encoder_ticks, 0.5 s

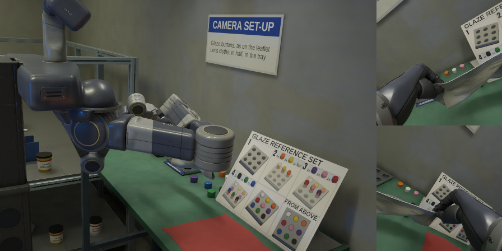R joints 41 88 -85 116 40 -80 81, 518 -101 225, 27 7 -96, 96 -3 27, 0, tips 14 46 124, 25 49 125, 6 52 127, -10 43 56, -22 42 51. L joints 15 30 -38 119 -3 -92 37, 511 101 190, 30 -14 -94, -95 -13 -29, 0, tips 15 -42 125, 25 -49 125, 6 -50 125, -10 -43 56, -22 -42 51. Torso joints 607. Base. Camera -177 -1061 627, 51 82 -26, 85 -52 6
2510,3050,1081,3371,2498,1139,2968,0,14,46,124,25,49,125,6,52,127,-10,43,56,-22,42,51,2219,2394,1611,3401,2016,997,2466,0,15,-42,125,25,-49,125,6,-50,125,-10,-43,56,-22,-42,51,607,0,0,2048

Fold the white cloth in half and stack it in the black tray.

2539,3014,1044,3385,2475,1168,2962,0,21,87,96,16,27,113,4,29,111,-10,43,56,-21,41,52,2220,2430,1608,3381,2064,960,2402,0,22,-88,96,15,-26,113,4,-30,111,-10,-43,56,-21,-41,51,607,0,0,2048
